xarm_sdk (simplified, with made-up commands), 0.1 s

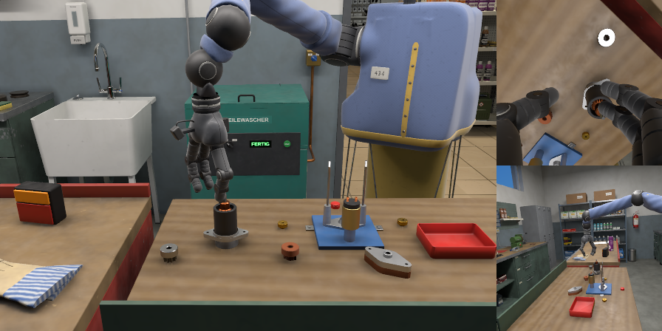R 969 -156 186, 0 1 -100, -40 -92 -1, 56, tips 0 -40 177, 15 38 178, -15 38 178. Base. Camera 1693 437 578, -78 -53 -34, -56 83 -2
arm.set_servo_cartesian([968.8, -155.8, 186.5, -179.6, 0.3, -23.7])
arm.set_gripper_position(310)
arm.move_thumb(0.0, -39.6, 176.9)
arm.move_index(15.2, 38.4, 178.0)
arm.move_middle(-15.2, 38.5, 178.3)
base.move(0.0, 0.0, 0.0)

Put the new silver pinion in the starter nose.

arm.set_servo_cartesian([996.4, -200.0, 172.8, -179.8, -0.2, -23.8])
arm.set_gripper_position(312)
arm.move_thumb(0.0, -39.9, 176.9)
arm.move_index(15.2, 38.6, 178.0)
arm.move_middle(-15.2, 38.8, 178.3)
